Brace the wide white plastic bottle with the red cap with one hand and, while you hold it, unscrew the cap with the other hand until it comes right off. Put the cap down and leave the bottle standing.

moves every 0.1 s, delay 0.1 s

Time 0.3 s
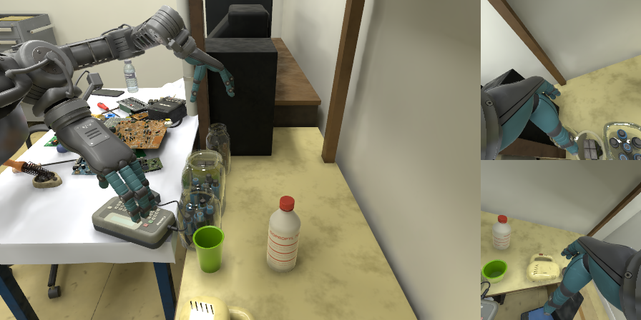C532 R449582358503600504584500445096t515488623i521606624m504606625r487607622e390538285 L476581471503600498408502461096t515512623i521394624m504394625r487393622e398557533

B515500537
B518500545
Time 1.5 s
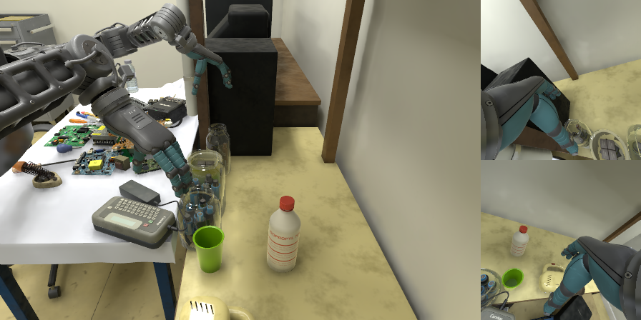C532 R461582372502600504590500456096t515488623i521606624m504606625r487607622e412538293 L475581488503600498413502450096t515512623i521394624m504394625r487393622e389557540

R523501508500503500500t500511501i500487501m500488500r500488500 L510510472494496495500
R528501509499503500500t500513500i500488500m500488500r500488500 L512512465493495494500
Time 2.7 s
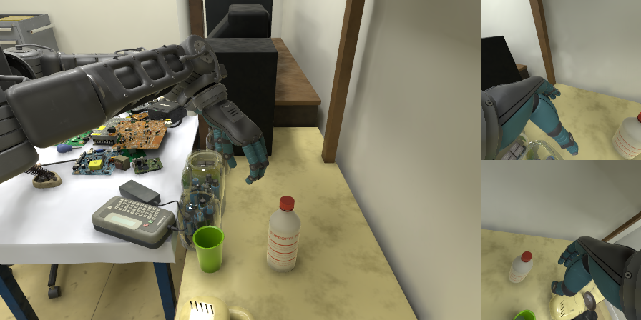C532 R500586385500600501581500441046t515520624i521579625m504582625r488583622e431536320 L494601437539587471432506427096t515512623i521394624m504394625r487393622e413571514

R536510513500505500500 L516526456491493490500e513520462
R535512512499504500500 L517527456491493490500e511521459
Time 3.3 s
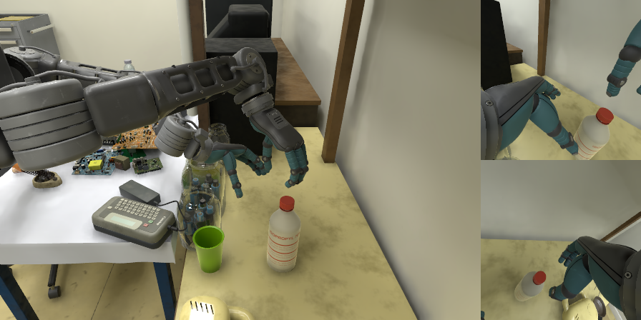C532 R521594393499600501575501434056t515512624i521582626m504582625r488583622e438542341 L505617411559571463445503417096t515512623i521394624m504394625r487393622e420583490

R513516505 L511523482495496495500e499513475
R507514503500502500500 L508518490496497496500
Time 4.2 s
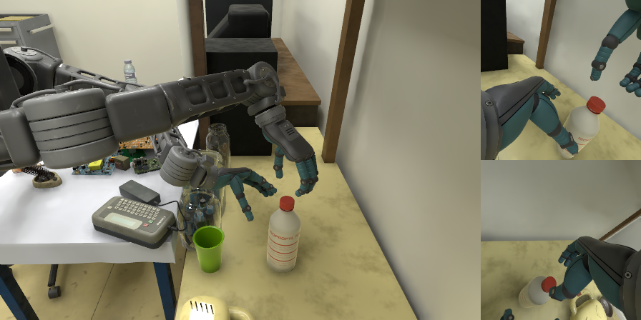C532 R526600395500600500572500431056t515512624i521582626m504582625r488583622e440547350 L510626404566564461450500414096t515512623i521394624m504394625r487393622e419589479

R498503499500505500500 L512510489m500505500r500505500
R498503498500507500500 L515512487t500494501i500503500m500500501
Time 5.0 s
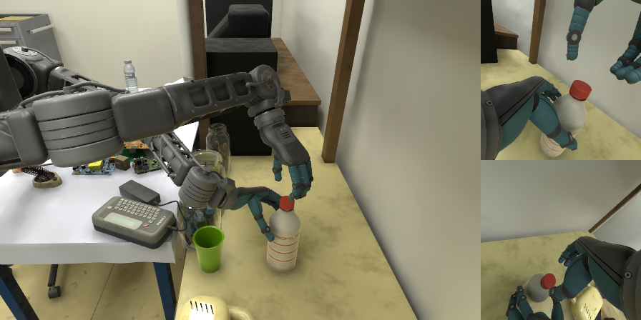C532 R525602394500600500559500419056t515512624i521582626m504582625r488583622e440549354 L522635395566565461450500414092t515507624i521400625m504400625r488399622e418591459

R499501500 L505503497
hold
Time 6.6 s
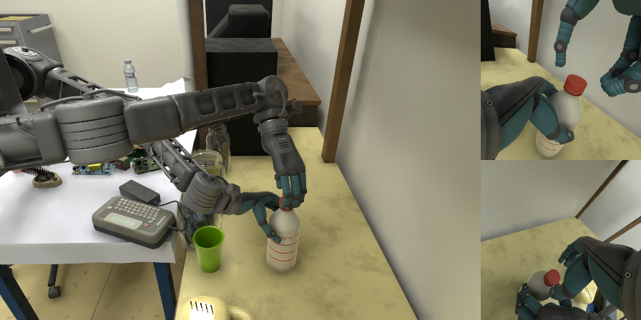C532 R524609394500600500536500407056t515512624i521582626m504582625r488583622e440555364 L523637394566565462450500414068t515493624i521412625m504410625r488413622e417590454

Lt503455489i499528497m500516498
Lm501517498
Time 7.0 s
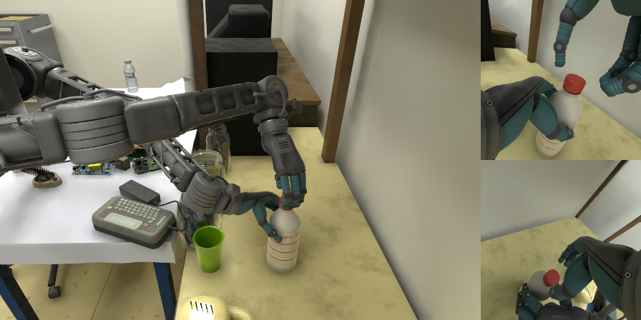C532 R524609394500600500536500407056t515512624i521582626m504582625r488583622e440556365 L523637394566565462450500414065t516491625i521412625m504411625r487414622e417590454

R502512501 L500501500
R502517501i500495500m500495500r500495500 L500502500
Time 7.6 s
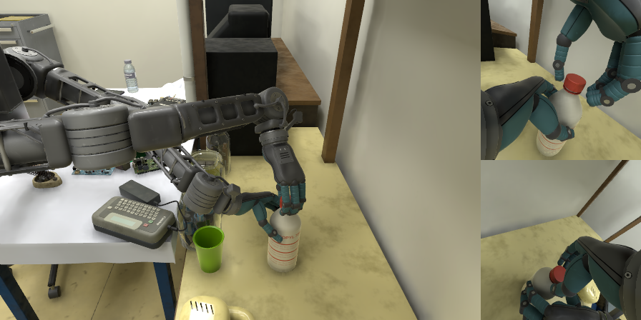C532 R525615394500600500536500407041t515518624i521574626m504574625r488574622e440560367 L524637394566564462450500414065t517491624i521412625m504411625r488414622e417590454

Rt500504500i500494500m500495500r500495500
Rt500504500i500493500m500495500r500495500
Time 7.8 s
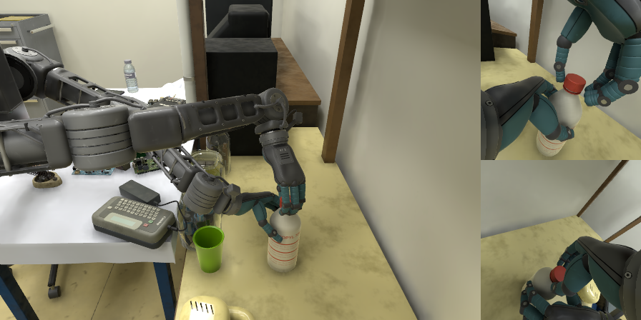C532 R525616394500600500536500407035t515520624i521570626m504571625r488571622e440560367 L524637394566564462450500414065t517491624i521412625m504411625r487414621e417590454

Rt500505500i500493500m500495500r500495500
Rt500499500i500496500m500495500r500495500
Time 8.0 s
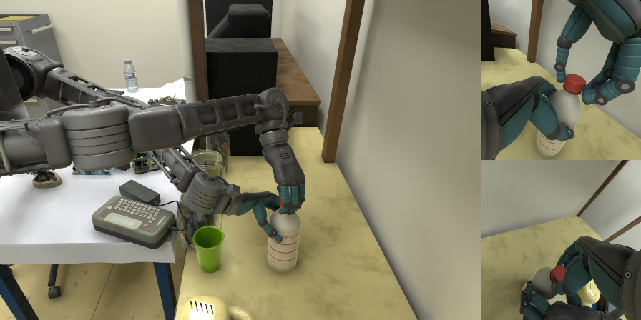C532 R525615394500600500536500407031t515522625i521567626m504568625r488568622e440560367 L524637394566564462450500414065t517491624i521412625m504411625r487414621e417590454

Rt500499500i500499499m500495500r500495500
Rm500495500r500495500
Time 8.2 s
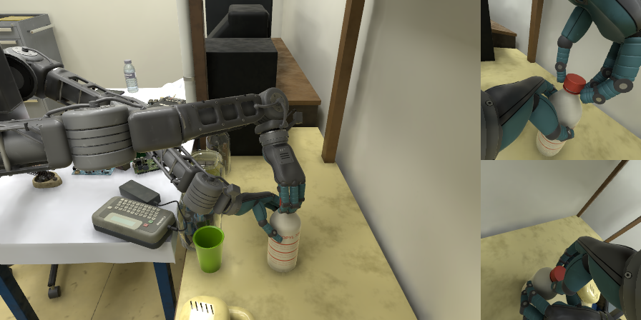C532 R525615394500600500536500407030t515521625i521566626m504565625r488565622e440560367 L524637394566564462450500414065t517491624i521412625m504411625r487414621e417590454

Rm500494500r500495500
R499500500500497500500t501518496i500489497m500496498r500495500 Lt499456489r501508500
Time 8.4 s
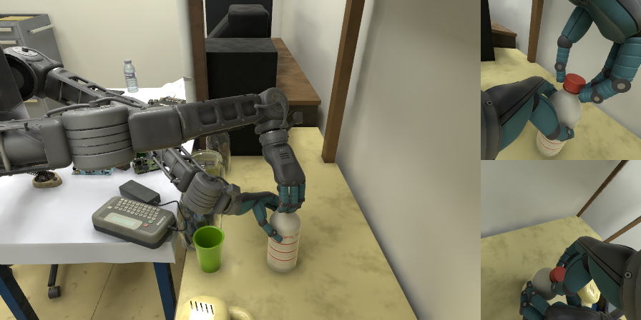C532 R525615394500600500536500407030t515520625i521566625m504563626r488562622e440560367 L524637394566564462450500414065t517491624i521412625m504411625r487414621e417591454

R499500500500491500500t503534489i499480494m500493496
R499500500500485500500t505545480i499474490m500489493e503488475
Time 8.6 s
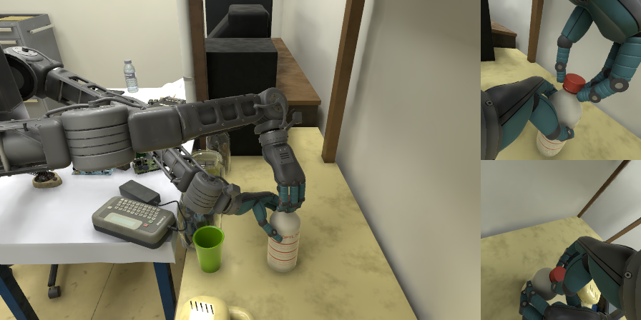C532 R525615394500600500539500408027t515522625i521565625m504563626r488559622e440559366 L523637394566564462450500414065t516491624i521412625m504411625r488414622e417591454

R500500500500481500500t504540484i498476491m501489495
R500499500501477500500t501532489i498478492m501490496r500499500
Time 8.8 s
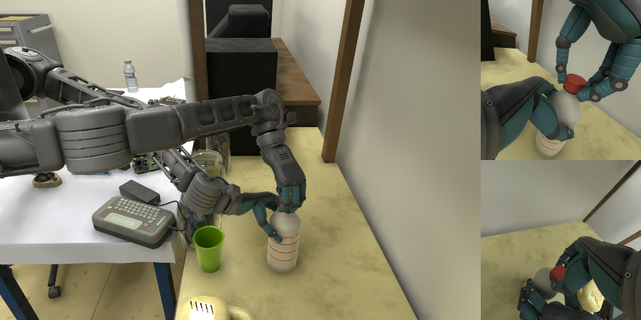C532 R525616394500600499549499413024t518525624i524565626m503563625r488558622e441558361 L524637394566564462450500414065t516491624i521412625m504411625r488414622e417591454

R500499500501473500500t499535487i496475491m501489496
R500499500501468500500t498538484i500472489m501488495
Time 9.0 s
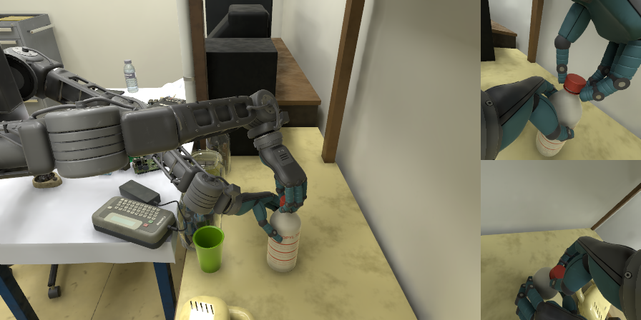C532 R525615394500600499563499422024t521525624i521566626m504562625r488558622e441555355 L524637394566565462450500413065t517491624i521412625m504411625r488414622e417591454

R500499500501464500500t496540482i499471488e496492458 Lt498456488
R500499500501459500500t493539482i502470487
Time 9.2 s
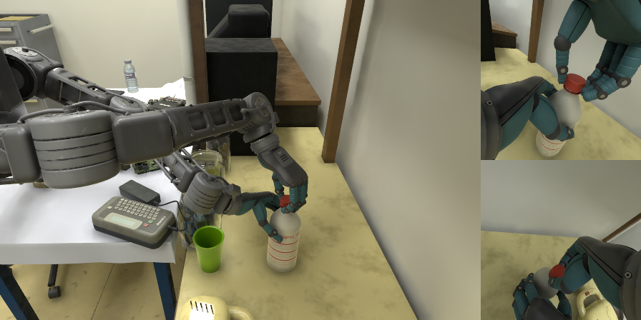C532 R525616394500600499579499438022t525526624i517566626m503560625r488557622e441554347 L524637394566565462450500413065t517491624i521412625m504411625r488414622e417591454

R500499500500453501500t488538482e492496457
R499499501501450501500t486539482m501492496
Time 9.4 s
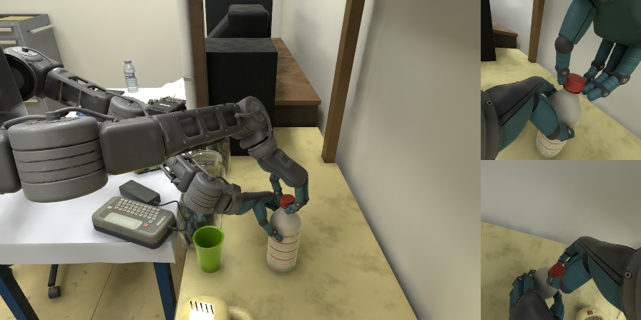C532 R525615394501600499593499463021t527527624i521566626m504559624r488557622e440552338 L524637394566565462450500413065t517491624i521412625m504411625r488415622e416590454

R499500501501449501500 Lt497456488
R499500500501452500500i499471488m501486494e492510471
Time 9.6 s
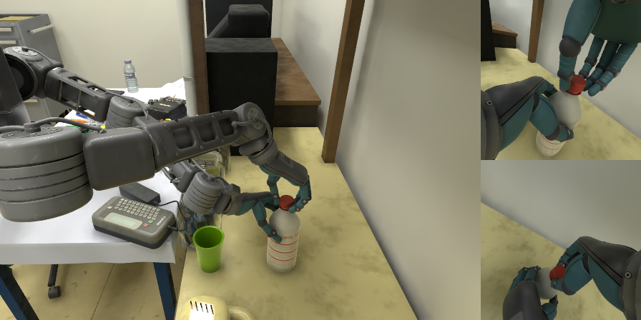C532 R525615394500600500600500498025t514526624i521566626m504564626r488557622e438552330 L523637394566565462450500413065t515492624i521413626m504411625r488414622e416590454

R500499499501456500500t504539483m501483492
R500499498501459501500 L500502502
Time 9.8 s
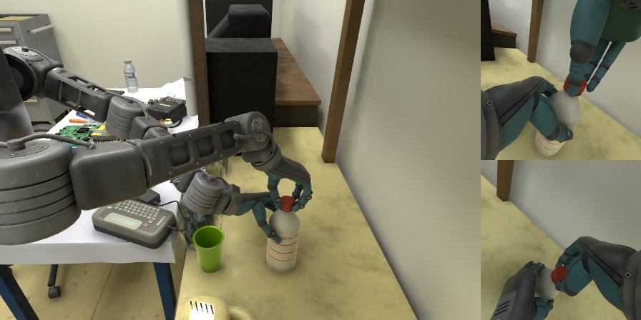C532 R525615394501600499595499530023t507526623i524563625m504566626r488557622e437554324 L523637394566565462450500414065t514492624i521413626m504411625r488414622e416590454

R501499499501461501500t512538484i494477490m501481491
R501499499500461501500
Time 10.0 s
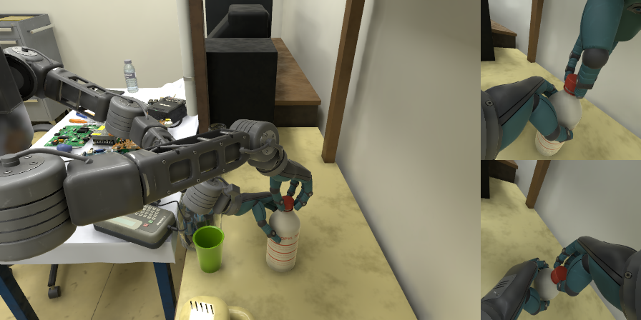C532 R525615394501600500583499556021t505527623i527561625m504565626r488557622e436557321 L523637394566565461450500414065t514492624i521413626m504411625r488414622e416590454

R501498499500460501500t515538484m501482492
R501498499500458501500i495475488e510526529
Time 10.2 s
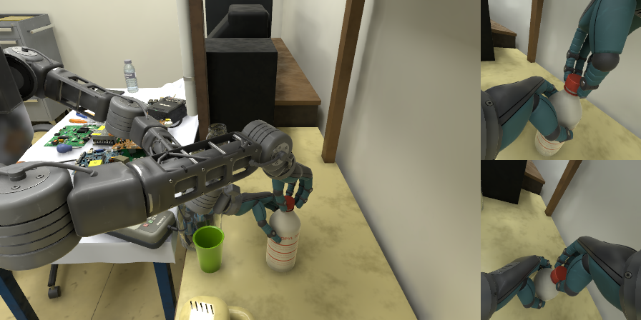C532 R525615394501600500565499576023t508526623i524563626m504565626r488557622e436561322 L523637394566565461449500414065t514492624i521413626m504411625r488414622e416590454

R501499499501457501500
R500499500501462501500
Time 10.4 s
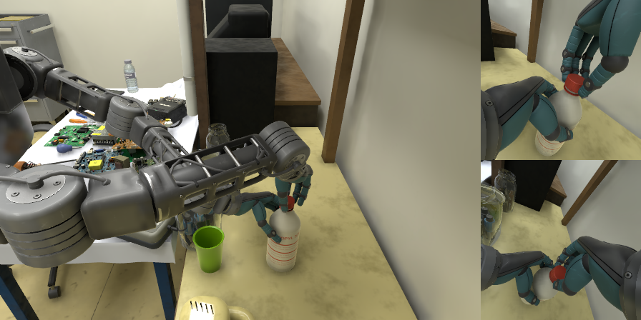C532 R525615394501600500541500591023t513525624i529562626m505563625r488557622e438566327 L523637394566565462450500414065t514492624i521413626m504411625r488414622e417590454

R500499501500470501500t509540482i489475488m500486493 Lt501455489r500507499
R499499500500483501500
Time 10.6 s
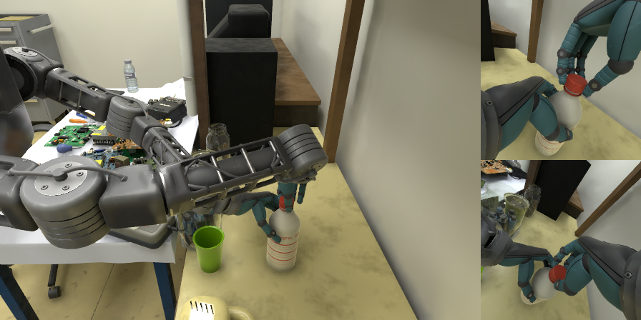C532 R525615394501600501517499599021t510526624i532560624m505563625r488557622e440569336 L523637394566565462450500414065t513492624i521413626m504411625r488414622e417591454

Rt513540482i489475488
R499499499499499500500
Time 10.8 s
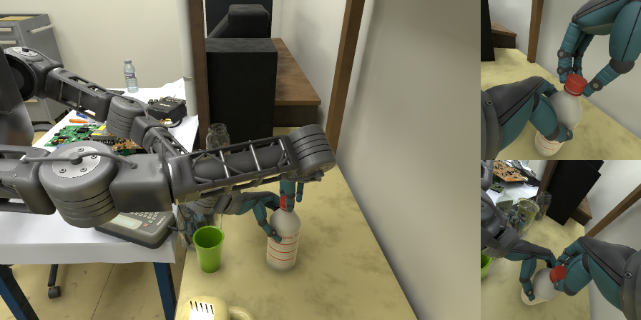C532 R525615394500600501507499600024t512525624i522565626m504563625r488557622e441568345 L524637394566565462449500414065t514492624i521413626m504411625r488414621e417591454

hold
Rt508539484m501487495 Lt503455489
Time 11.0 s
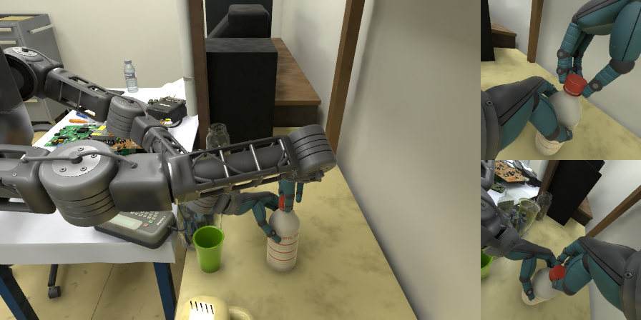C532 R525615394500600500507500600023t515526624i526565626m504562625r488557622e441568345 L523637394566564461449500414065t513492624i521413626m504411625r488414621e417591454

Rt503520495i496485495m500494498
R500499500500502500500t499500500i499500500m500501500
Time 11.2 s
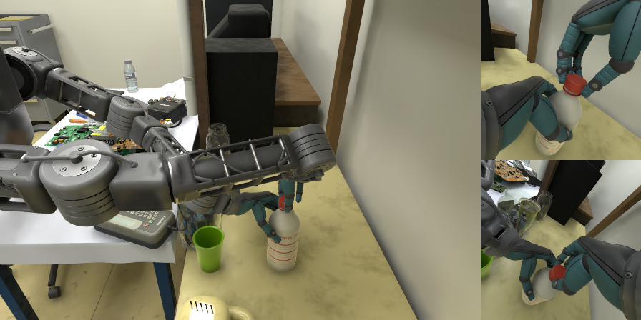C532 R525615394500600500507500600023t515525624i526564626m504562625r488557622e441568345 L523637394566564461449500414065t513492624i521413626m504411625r488414621e417591454

Rt500498500i499503500m500503500r500503500
R500500499500503500500t500496500i500505500m500505500r500505500
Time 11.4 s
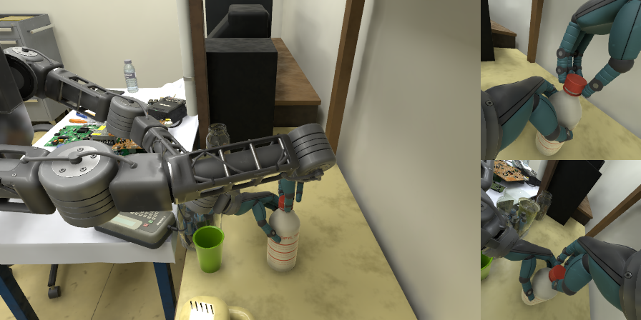C532 R525615394500600500508500600026t514524625i526566626m504564625r488557622e441568345 L523637394566564461449500414065t514492624i521413626m504411625r488414621e417591454

R500500500500503500500t501491499i500511499m500511499r500513500
R499500500500503500500i497511499m500513500
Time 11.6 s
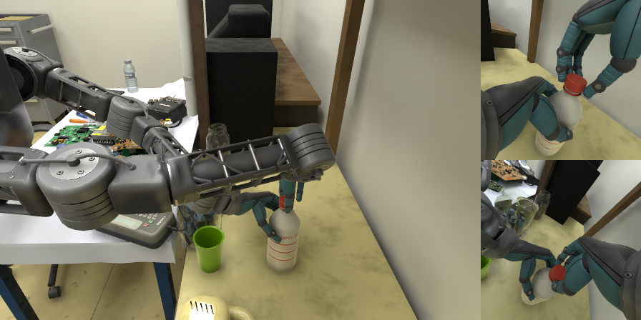C532 R525615394500600500510500600031t515522624i526569626m504567625r488561622e441568344 L524637394566564462449500414065t514492624i521413626m504411625r488414621e417591454

R500500500500509500500t500496500i496506499m500509500r500511500
R500501499500519500500t500501501i496500500m500502501r500508500
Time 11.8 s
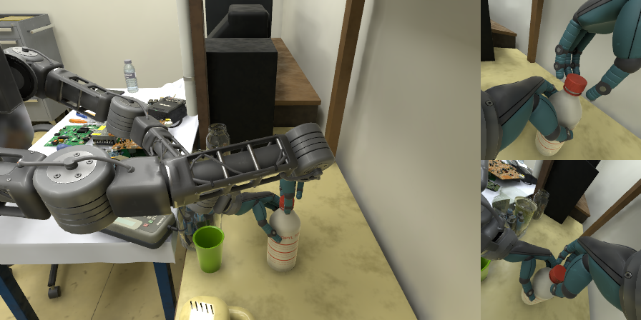C532 R525615394500600500512500599046t515516624i525577625m504576625r488569622e441568342 L524637394566564462450500414065t514492624i521413626m504411625r488414621e417591454

R499501499500530500500 Lt503455489m500515498r501508500
R498501500500537500500t500502500m500498500
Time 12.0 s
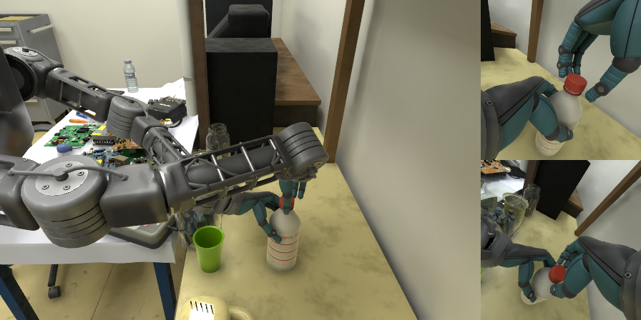C532 R525615394500600500528500596045t515517624i522576625m504577625r488574622e440569336 L524637394566564461450500414065t514492624i521413626m504411625r488414621e417591454

R499500501500541500500i499499500e491489467
R499500501500542500500
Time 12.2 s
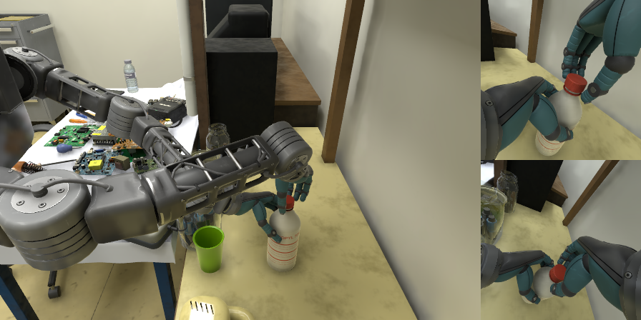C532 R525615394500600500552500585043t515518625i522576626m504576625r488576622e438569327 L524637394566565462450500414065t515492624i521413626m504411625r488414621e417591454

R499500500500542499500
R499500500500543499500e498496495 Le500501499
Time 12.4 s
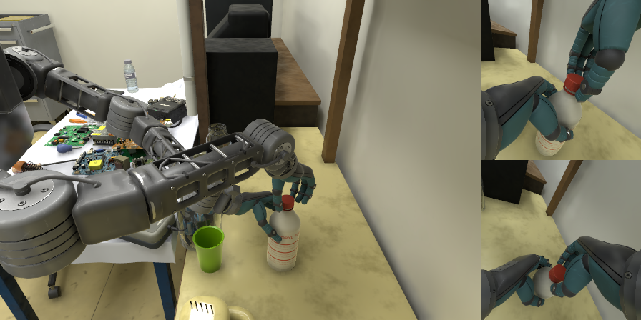C532 R525615394500600500575500567042t515518624i521575625m504575625r488576622e436566322 L524637394566565462450500414065t515492624i521413626m504411625r488414622e417590454

R500499501500545500500e502505506
R501500501501548500500
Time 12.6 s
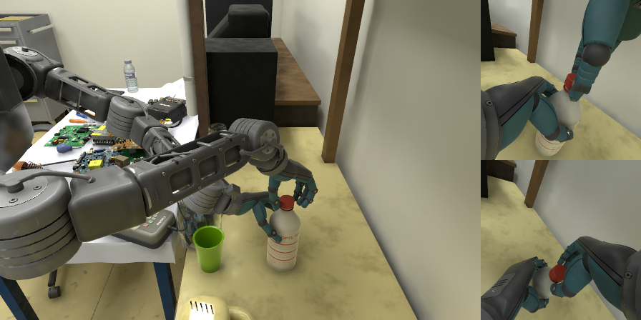C532 R525615394500600499591500542042t515518624i521575625m504575625r488576622e436564321 L524637394566565462450500414065t515492624i521413626m504411625r488414622e417590454

R501500501500550499500
R501499500500553499500
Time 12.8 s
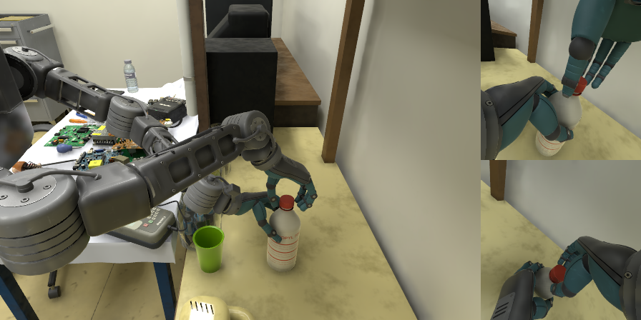C532 R525615394500600500599500510042t515518624i521575625m504575625r488576622e437565323 L524637394566565462450500414065t515492624i521413626m504411625r488414622e417590454

R501499500500554500500e511494543
R500500500499554500500
